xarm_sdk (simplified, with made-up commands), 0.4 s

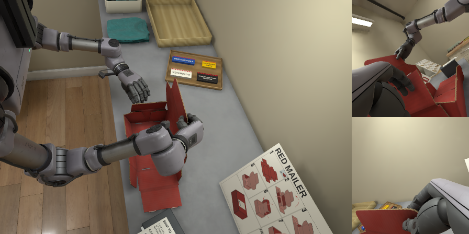R 505 -33 276, -4 86 -50, 99 8 7, 0, tips 15 41 124, 21 53 125, 5 51 125, -11 49 122, -28 47 109. L 365 182 115, 32 -62 -71, -32 64 -70, 52, tips 15 -14 124, 24 -80 126, 5 -81 125, -14 -81 122, -35 -81 110. Base. Camera 295 -524 986, 21 56 -80, 98 -18 12
right.set_servo_cartesian([505.2, -32.6, 276.1, 172.2, -59.6, 101.4])
right.set_gripper_position(0)
right.move_thumb(14.5, 40.5, 124.1)
right.move_index(20.9, 53.1, 125.1)
right.move_middle(5.0, 50.8, 125.3)
right.move_ring(-10.9, 48.8, 122.2)
right.move_little(-28.0, 46.7, 109.0)
left.set_servo_cartesian([364.6, 182.4, 115.1, -135.5, 0.4, -153.2])
left.set_gripper_position(460)
left.move_thumb(14.8, -13.5, 124.5)
left.move_index(23.5, -80.4, 126.1)
left.move_middle(5.0, -80.6, 125.0)
left.move_ring(-13.8, -81.2, 122.0)
left.move_little(-35.1, -80.7, 109.6)
base.move(0.0, 0.0, 0.0)

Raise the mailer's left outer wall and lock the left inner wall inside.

right.set_servo_cartesian([502.6, -32.8, 269.4, 173.8, -59.5, 100.0])
right.move_thumb(15.0, 74.3, 106.1)
right.move_index(19.1, 28.8, 111.8)
right.move_middle(5.0, 37.0, 117.8)
right.move_ring(-10.7, 43.8, 120.0)
right.move_little(-28.0, 45.6, 108.7)
left.set_servo_cartesian([359.6, 177.8, 113.4, -135.5, 0.3, -144.9])
left.set_gripper_position(709)
left.move_thumb(14.8, 0.7, 124.5)
left.move_index(25.9, -100.4, 123.9)
left.move_middle(5.0, -94.6, 125.0)
left.move_ring(-15.1, -94.9, 122.1)
left.move_little(-37.1, -91.2, 108.7)
base.move(0.0, 0.1, 0.0)
